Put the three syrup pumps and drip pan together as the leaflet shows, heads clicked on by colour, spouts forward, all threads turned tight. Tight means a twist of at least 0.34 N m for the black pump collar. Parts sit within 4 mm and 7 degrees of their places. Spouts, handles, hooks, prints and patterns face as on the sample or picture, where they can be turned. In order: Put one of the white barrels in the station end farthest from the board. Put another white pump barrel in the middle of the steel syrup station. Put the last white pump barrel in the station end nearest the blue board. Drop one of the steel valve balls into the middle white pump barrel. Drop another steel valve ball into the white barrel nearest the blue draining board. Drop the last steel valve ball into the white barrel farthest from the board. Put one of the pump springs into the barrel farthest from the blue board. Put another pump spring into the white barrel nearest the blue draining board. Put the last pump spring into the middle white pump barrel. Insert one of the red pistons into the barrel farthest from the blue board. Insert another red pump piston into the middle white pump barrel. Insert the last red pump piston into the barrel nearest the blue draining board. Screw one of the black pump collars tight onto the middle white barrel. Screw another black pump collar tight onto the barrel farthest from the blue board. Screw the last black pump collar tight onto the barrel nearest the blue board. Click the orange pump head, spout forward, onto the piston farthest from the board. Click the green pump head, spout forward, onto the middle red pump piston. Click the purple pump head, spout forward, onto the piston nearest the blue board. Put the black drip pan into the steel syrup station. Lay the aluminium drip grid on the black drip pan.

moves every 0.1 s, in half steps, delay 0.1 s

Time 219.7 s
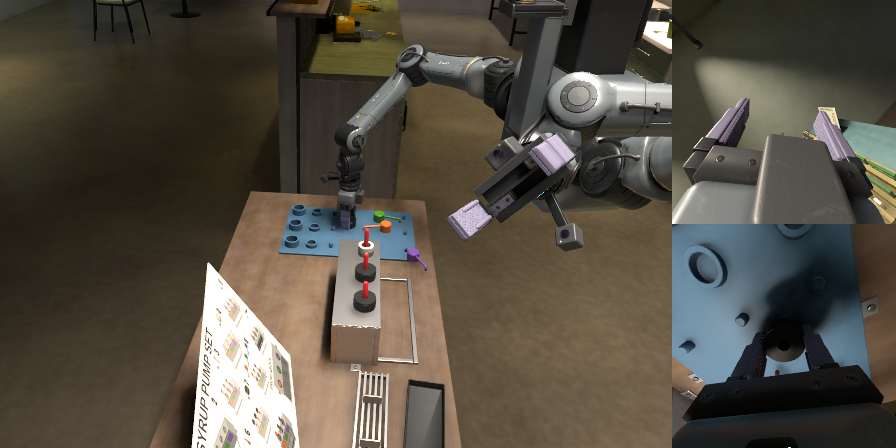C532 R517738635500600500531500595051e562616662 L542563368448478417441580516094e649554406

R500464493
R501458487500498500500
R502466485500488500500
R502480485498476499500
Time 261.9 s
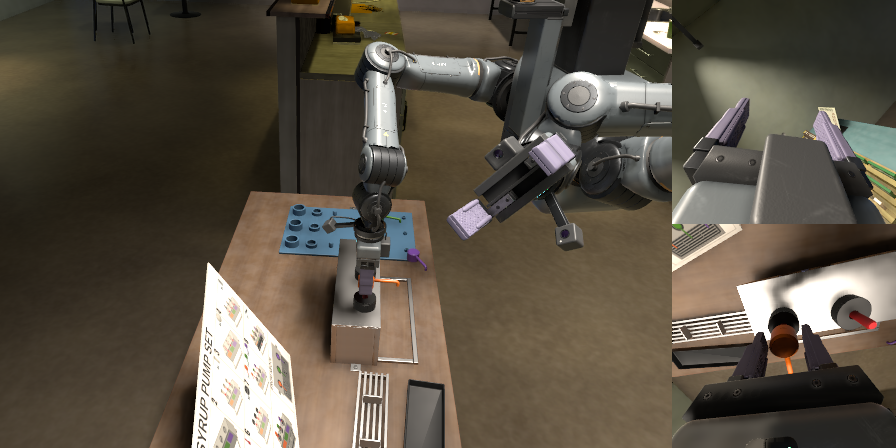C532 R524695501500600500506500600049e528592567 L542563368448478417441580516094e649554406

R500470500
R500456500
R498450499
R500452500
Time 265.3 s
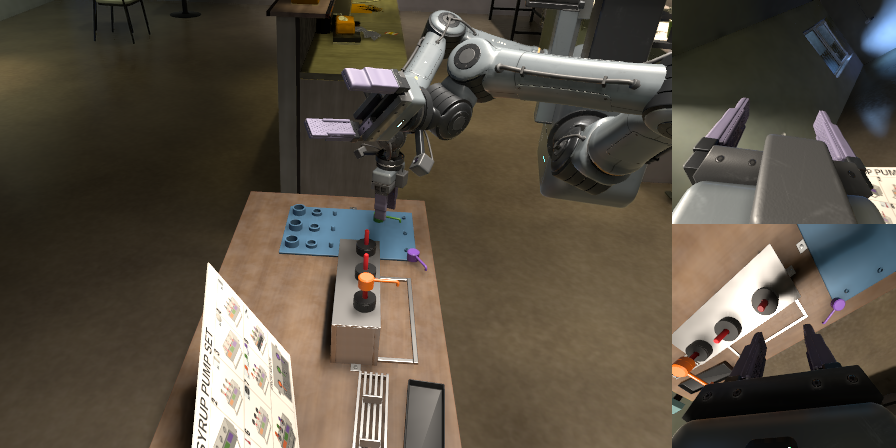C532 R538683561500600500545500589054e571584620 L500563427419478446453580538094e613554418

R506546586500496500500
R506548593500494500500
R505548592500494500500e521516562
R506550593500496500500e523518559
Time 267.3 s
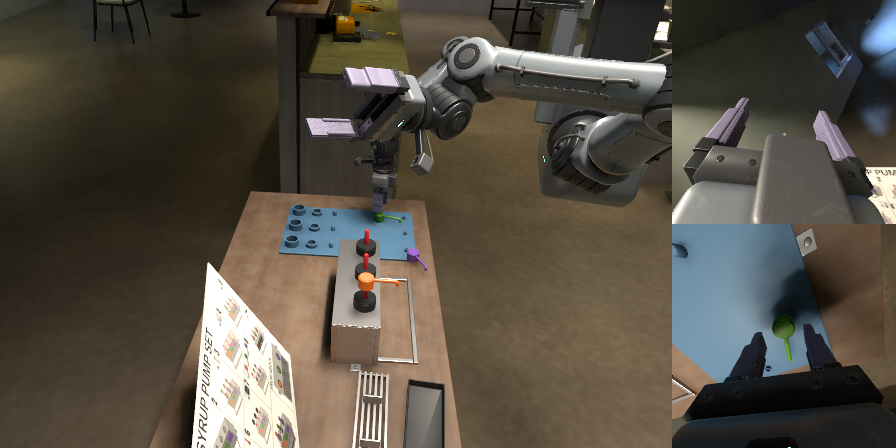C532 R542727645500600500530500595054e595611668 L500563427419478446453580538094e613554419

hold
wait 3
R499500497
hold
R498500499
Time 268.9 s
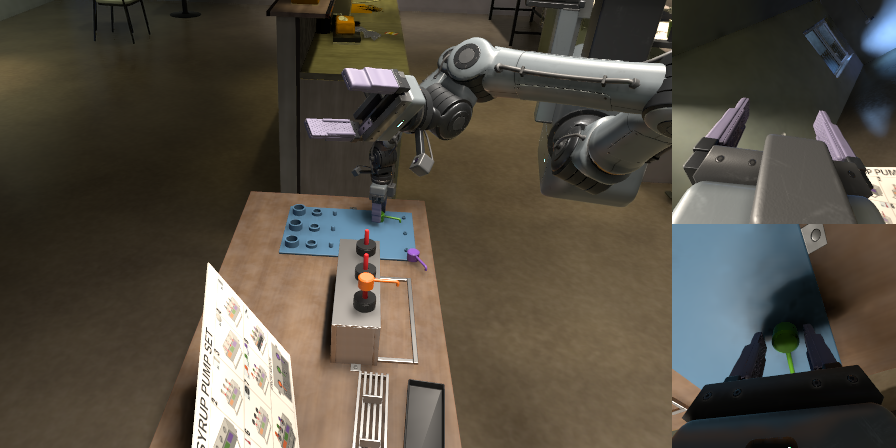C532 R542737644500600500531500595054e593617665 L500563427419478446453580538094e613553418

hold
hold
R500498500500500500470
hold
R500500500
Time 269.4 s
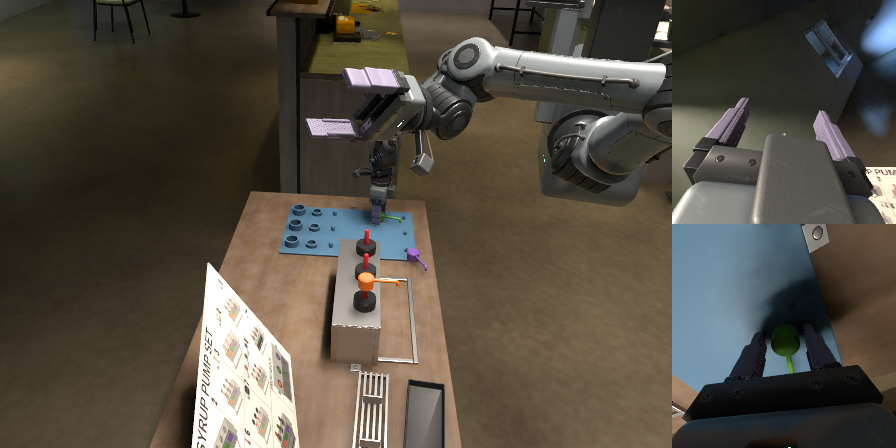C532 R542738644500600500531500595054e593618664 L500563427419478446453580538094e613553418

hold
hold
hold
hold
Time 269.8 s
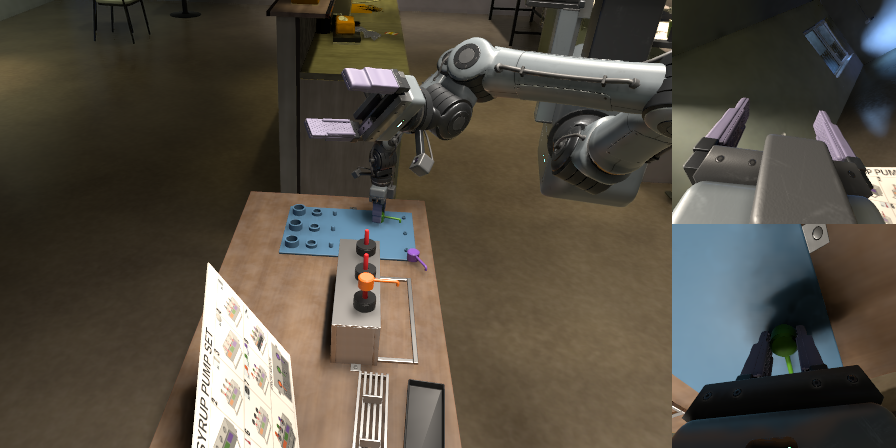C532 R542738644500600500531500595035e593618664 L500563427419478446453580538094e613553418

hold
R500490500
R500478500
R499456502
R500438500
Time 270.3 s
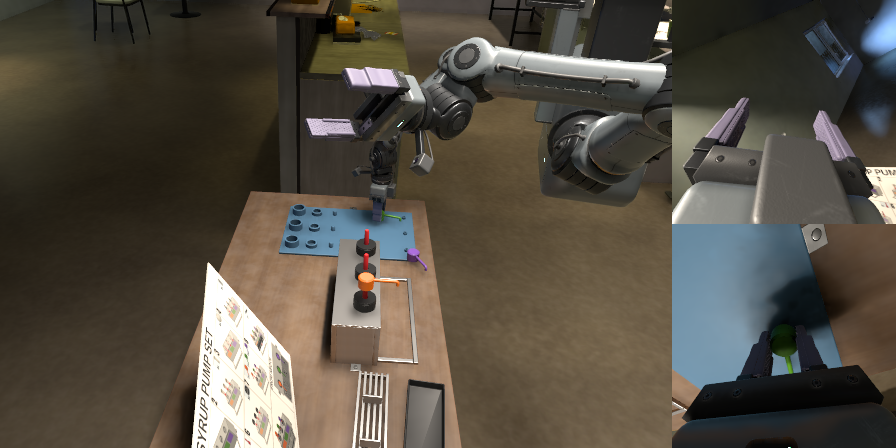C532 R542735644500600500531500595035e593617665 L500563427419478446453580538094e613553418

R497416501e516444517
R500402500
R500396500
R500394500
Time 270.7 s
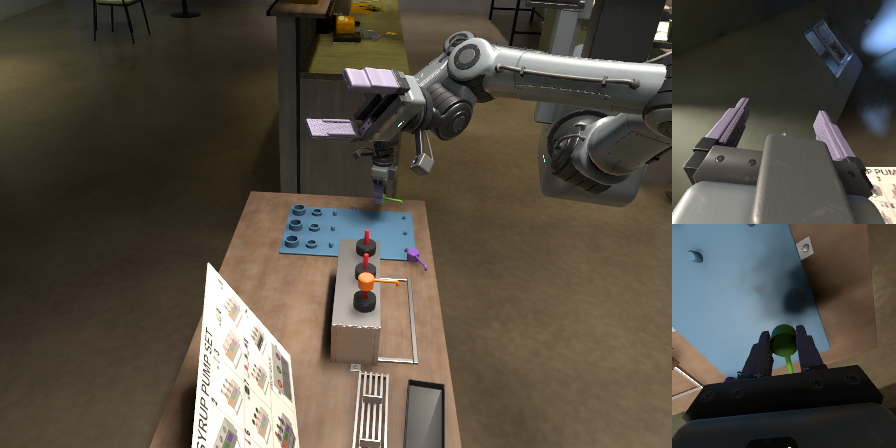C532 R542718644500600500531500595035e597606669 L500563427419478446453580538094e613554419

R500396500
R500400500
R500412500e515452502
R498428499e513460501
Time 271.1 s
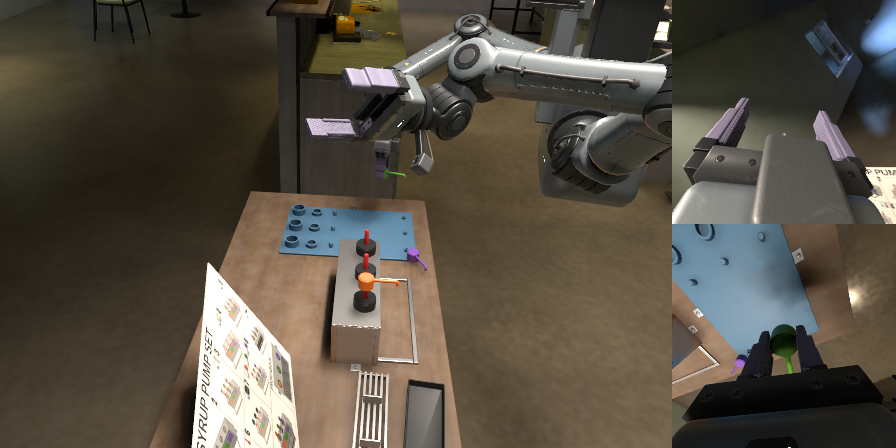C532 R542692644500600500531500595035e603592672 L500563427419478446453580538094e613554419

R498452499e509476501
R500472500e504482498
R500486500e503492499
Re502500501
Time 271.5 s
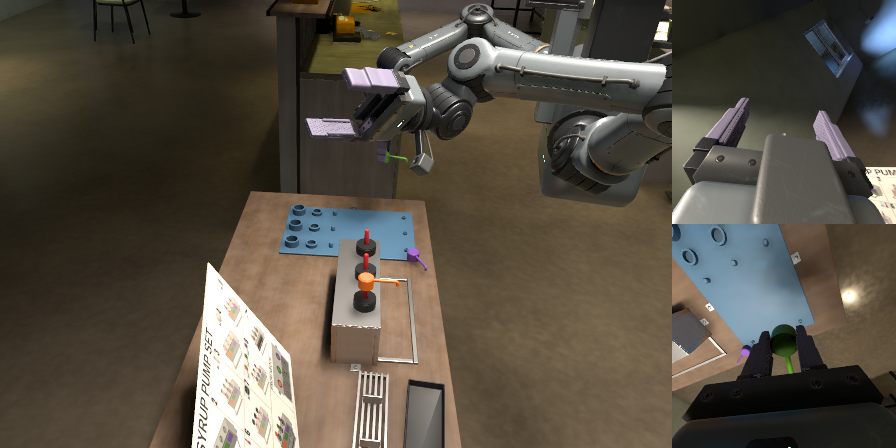C532 R542683644500600500531500595035e604588672 L500563427419478446453580538094e613554419

hold
hold
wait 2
B500502500
B498510500
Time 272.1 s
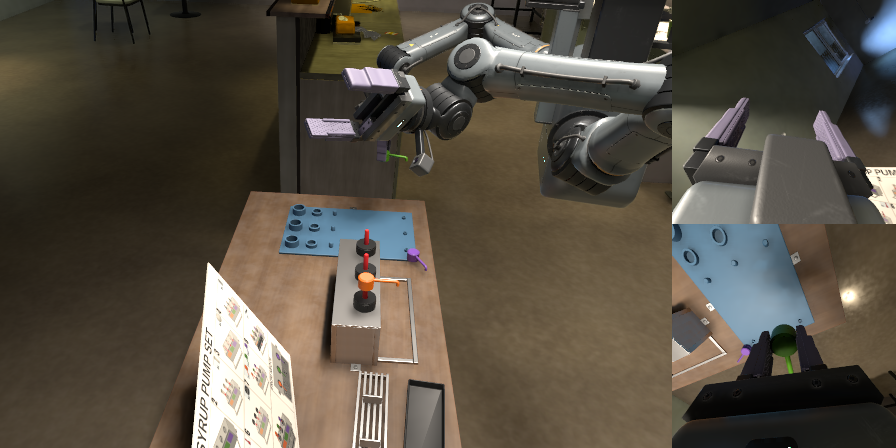C532 R542683644500600500531500595035e604588672 L500563427419478446453580538094e613554419

B496520500
B493531500
B491540500
B490548500
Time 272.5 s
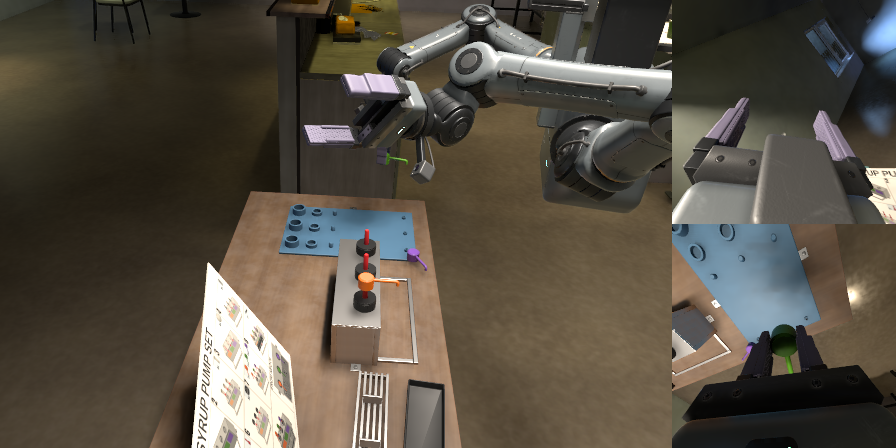C532 R541683636500600500531500595035e604588664 L500563419419478446453579538094e613554410

B489554500
B487559500
B486563500
B486565499
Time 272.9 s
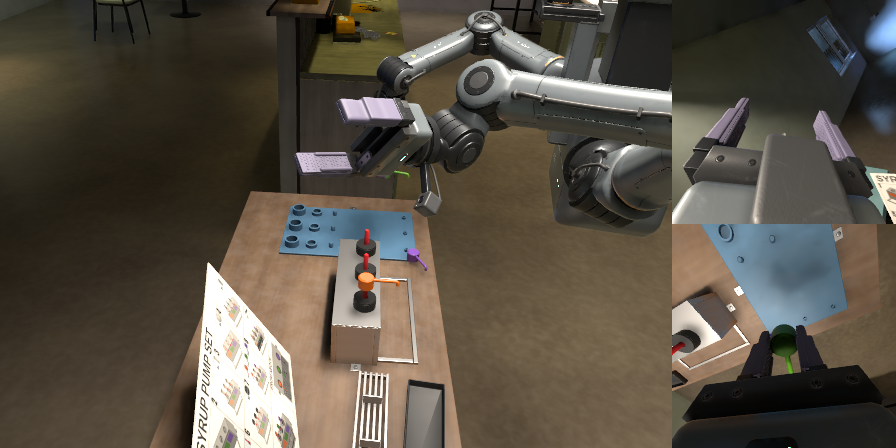C532 R540683612500600500531500595035e603588640 L498563395419478446453579538094e611554387

B486565499
B487563500
B488559500
B488554500
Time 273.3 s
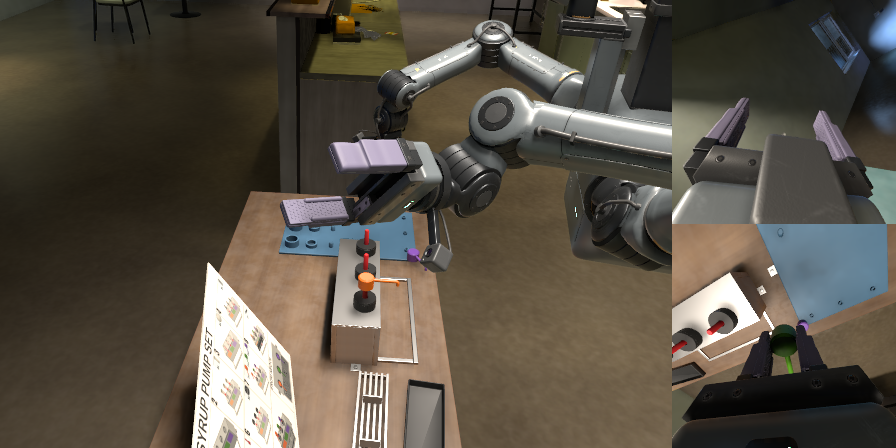C532 R539683583500600500531500595035e601588611 L497563366419478446453580538094e610554357

B490547500
B492539500
B493530500
B495521500
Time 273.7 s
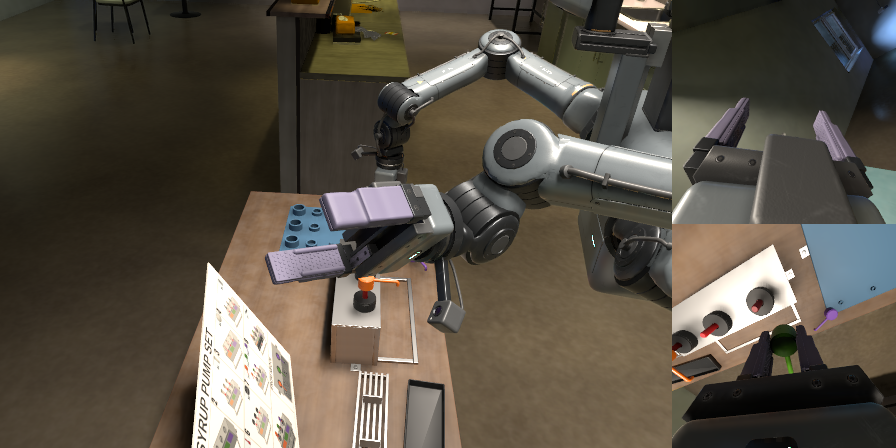C532 R537683561500600500531500595035e600588589 L496563344419478446453580538094e609554336

B498510500
hold
hold
hold
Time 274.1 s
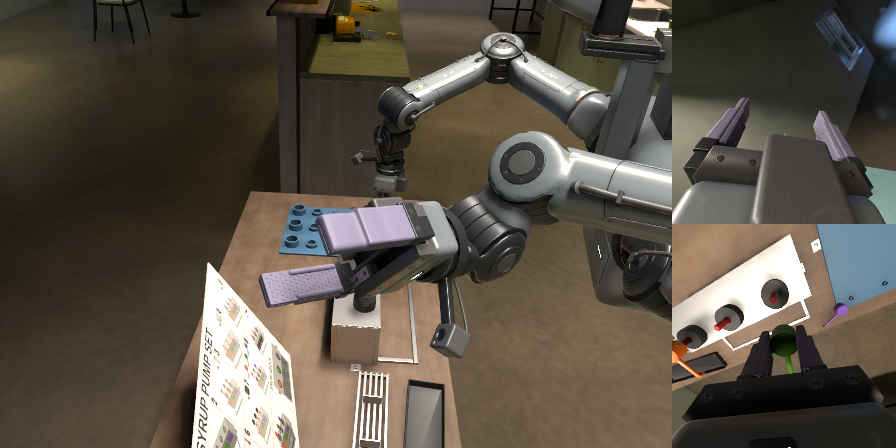C532 R537683556500600500531500595035e600588584 L495563339419478446453580538094e608554330

hold
hold
hold
R497504493500496500500
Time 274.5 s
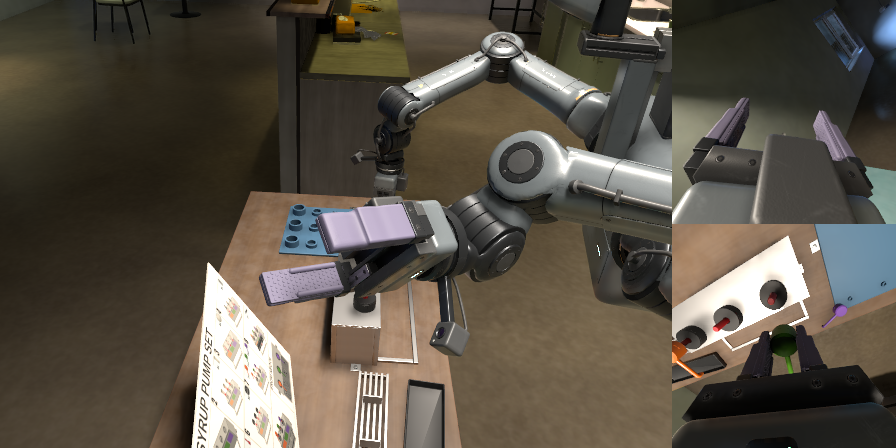C532 R537683556500600500531500595035e600588584 L495563339419478446453580538094e608554330

R493508481500490500500
R484514465500484500500
R476520450500478500500
R474522447500474500500
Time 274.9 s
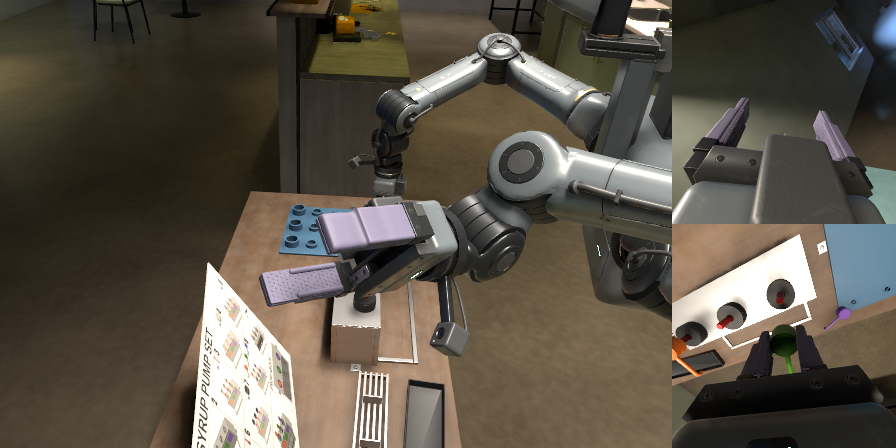C532 R535685550500600500522500597035e594589580 L495563339419478446453580538094e608554330

R478520451500476500500
R484514465499482502500
R491508480499490502500
R496504491500496500500
